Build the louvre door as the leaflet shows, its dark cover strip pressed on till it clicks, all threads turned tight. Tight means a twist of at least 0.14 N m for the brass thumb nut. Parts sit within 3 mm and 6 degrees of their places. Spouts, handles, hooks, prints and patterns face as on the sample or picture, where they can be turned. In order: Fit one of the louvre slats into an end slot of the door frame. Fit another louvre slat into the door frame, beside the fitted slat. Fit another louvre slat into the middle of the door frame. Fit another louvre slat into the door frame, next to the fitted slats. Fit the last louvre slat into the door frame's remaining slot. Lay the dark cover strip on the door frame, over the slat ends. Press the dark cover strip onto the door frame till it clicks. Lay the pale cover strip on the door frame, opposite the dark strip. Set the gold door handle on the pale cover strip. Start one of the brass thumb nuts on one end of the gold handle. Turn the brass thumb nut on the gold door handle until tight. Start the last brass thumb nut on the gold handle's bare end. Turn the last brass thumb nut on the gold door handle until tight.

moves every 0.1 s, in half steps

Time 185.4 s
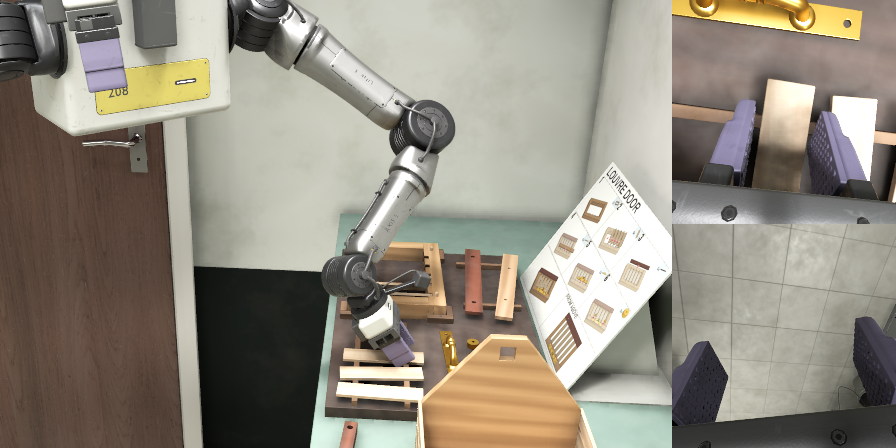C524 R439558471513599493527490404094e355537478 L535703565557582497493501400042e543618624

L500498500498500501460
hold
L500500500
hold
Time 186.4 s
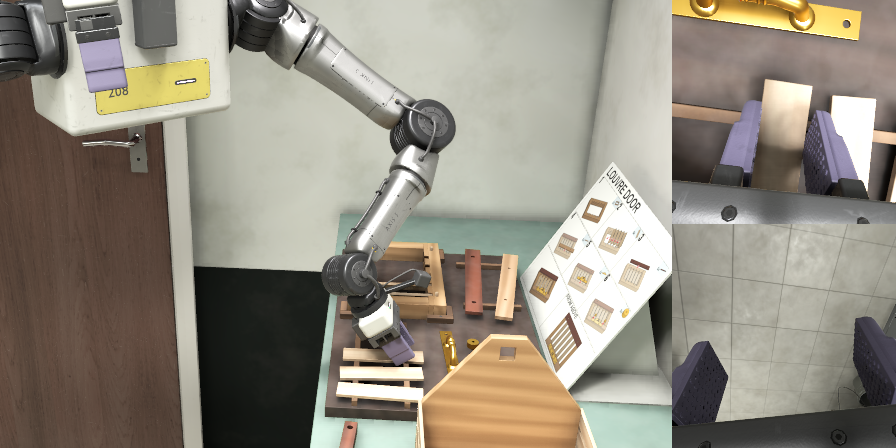C524 R439558471513599493527490404094e355537478 L535702564557582496493500400034e544617625

L502444506497500499500
L505432517494500500500
L509444548486500502500
L513466576475500502500e524460596
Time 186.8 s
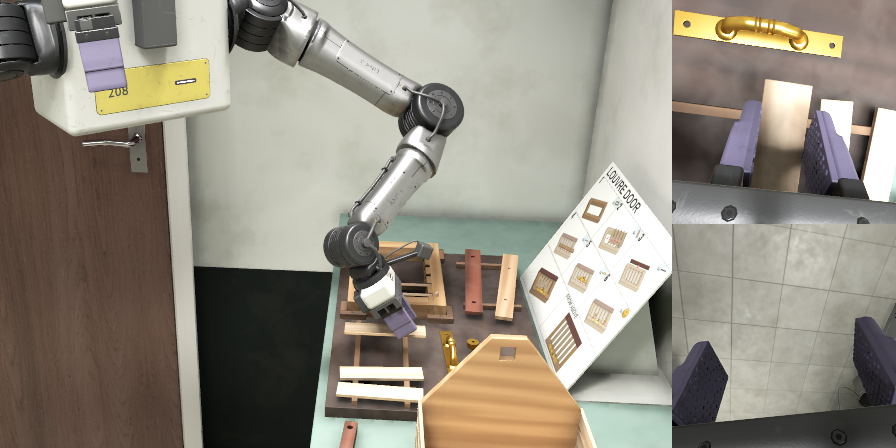C524 R439558470513599493527490404094e355537478 L536689569557582491493494400034e548611633

L515486597468498502500
L517496601467498503500
L516500599465500503500
L515500602465500503500
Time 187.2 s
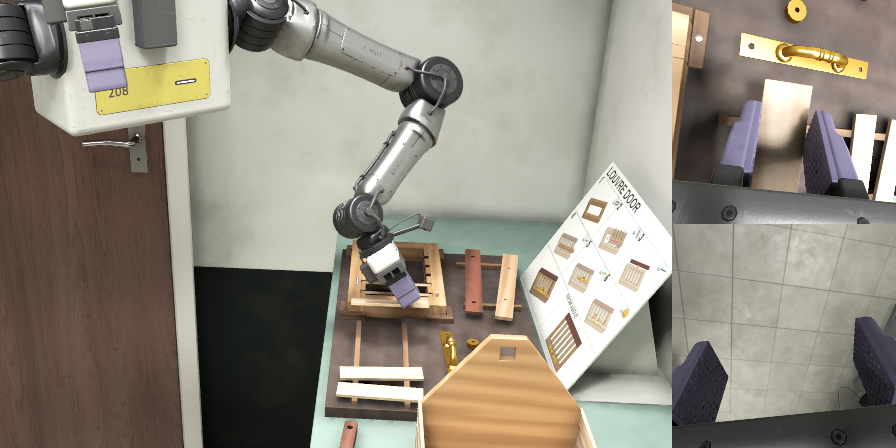C524 R439558471513599493527490404094e355537478 L540687589556578472494470405034e550603658

L516500604465500503500
L517498601464500502500
L516498599464500502500
L516498599467500503500
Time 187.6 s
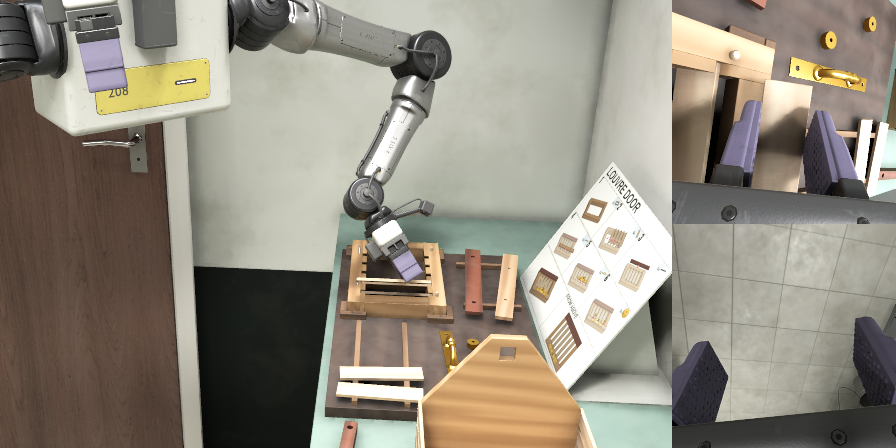C524 R439558471513599493527490404094e355537478 L543687611554569453495447416034e545593678

L518498598467500503500
L517500590468500502500
L511514565478500500500
L503530535489500500500
